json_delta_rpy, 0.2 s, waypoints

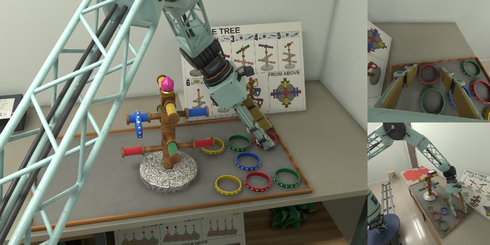R 806 -654 841, -16 -59 -79, -97 26 0, 82. Camera -222 -197 1642, 80 -16 -57, -19 -98 1

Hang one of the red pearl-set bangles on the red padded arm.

{"arm": {"position": {"x": 0.3, "y": -0.6, "z": -1.3}, "rotation": {"roll": -0.1, "pitch": -0.2, "yaw": 0.2}}}
